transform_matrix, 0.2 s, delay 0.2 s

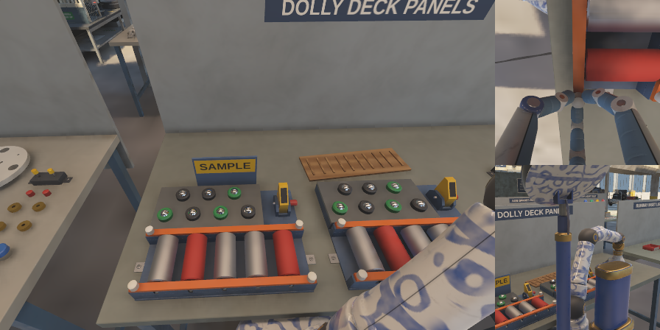R 203 -477 926, 0 1 -100, 87 -50 -1, 12, tips 0 -13 146, 12 8 146, -13 7 146. Base. Camera 23 147 1418, 73 -3 -69, -5 -100 0
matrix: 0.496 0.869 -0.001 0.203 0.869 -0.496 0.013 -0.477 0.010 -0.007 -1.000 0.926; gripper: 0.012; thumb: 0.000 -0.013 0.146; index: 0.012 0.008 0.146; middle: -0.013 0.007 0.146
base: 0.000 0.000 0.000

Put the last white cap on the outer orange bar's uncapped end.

matrix: 0.496 0.869 -0.001 0.203 0.868 -0.496 0.013 -0.477 0.011 -0.007 -1.000 0.924; gripper: 0.000; thumb: 0.000 -0.012 0.146; index: 0.011 0.007 0.146; middle: -0.012 0.006 0.146
